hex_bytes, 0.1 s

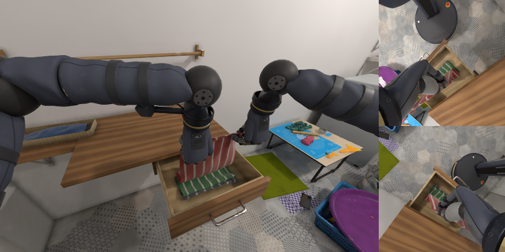R 179 287 393, -29 67 68, 26 74 -62, 0, tips 13 40 124, 21 49 125, 4 49 126, -13 48 122, -28 49 109. L -15 286 314, -20 67 72, -18 -74 64, 0, tips 14 -42 124, 22 -49 125, 3 -46 125, -12 -47 121, -28 -49 110. Base. Head 0 33. Camera 1219, 0 54 84, 100 0 0

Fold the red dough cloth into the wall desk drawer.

8008557F9800800800FFF8008008008008008008008008008008008008008008007F97A7805800800800FFF800800800800800800800800800800800800800800800800800800800800
